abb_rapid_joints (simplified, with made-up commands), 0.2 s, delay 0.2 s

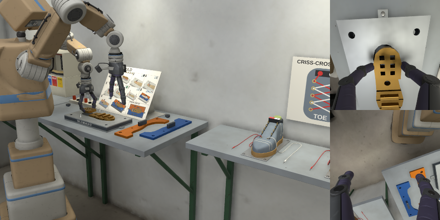R joints -19 145 28 120 -56 40 66, 327 -345 255, 0 0 -100, 0 100 0, 126, tips 0 -74 146, 0 74 147. L joints 103 28 -113 113 -70 3 17, 351 216 62, 0 0 -100, 92 40 0, 51, tips 0 40 146, 0 -28 146. Torso joints 527. Base. Camera -139 -1639 593, 45 85 -28, 88 -47 0
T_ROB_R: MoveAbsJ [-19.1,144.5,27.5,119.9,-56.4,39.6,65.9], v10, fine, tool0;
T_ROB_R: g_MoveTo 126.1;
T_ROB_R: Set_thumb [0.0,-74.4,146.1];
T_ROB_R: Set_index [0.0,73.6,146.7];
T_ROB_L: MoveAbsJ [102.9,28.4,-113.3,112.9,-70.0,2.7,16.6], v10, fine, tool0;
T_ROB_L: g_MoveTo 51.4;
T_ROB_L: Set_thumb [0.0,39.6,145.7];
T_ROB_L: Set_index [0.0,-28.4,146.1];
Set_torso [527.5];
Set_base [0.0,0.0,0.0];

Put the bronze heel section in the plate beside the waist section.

T_ROB_L: MoveAbsJ [103.0,28.8,-113.4,113.1,-70.0,2.7,16.3], v10, fine, tool0;
T_ROB_L: g_MoveTo 36.9;
T_ROB_L: Set_thumb [0.0,16.3,140.7];
T_ROB_L: Set_index [0.0,3.5,134.5];
Set_base [-0.1,0.0,0.0];
